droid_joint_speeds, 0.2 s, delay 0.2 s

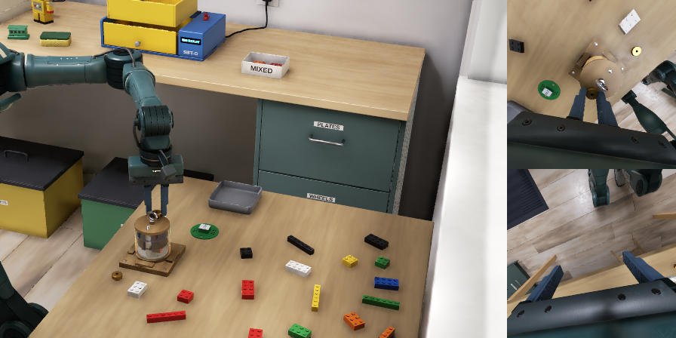R joints 97 64 -83 129 -79 98 -115, 341 -239 165, 0 0 -100, 0 100 0, 110. L joints 93 36 -93 85 -88 89 -6, 525 186 108, 0 0 -100, -81 -59 0, 20. Torso joints 280. Base. Camera 1274 -1007 946, -36 81 -46, 90 43 5

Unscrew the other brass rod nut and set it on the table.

[0.00, 0.00, 0.00, 0.00, 0.01, 0.00, 0.00, 0.00, 0.03, -0.01, -0.03, -0.01, 0.01, 0.00, -0.48, 0.72, -0.002, 0.000, 0.000, 0.00]
